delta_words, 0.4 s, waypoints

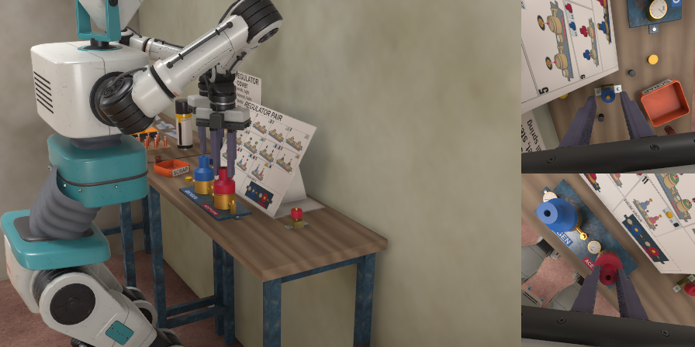R -95 522 1572, 0 100 0, 93 0 -36, 28. L -152 555 1895, 0 100 1, -88 0 -48, 43. Base. Camera 629, 0 32 95, 100 0 0

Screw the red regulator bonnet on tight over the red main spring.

R right 1 down 2 cw 51 close 10 L down 1
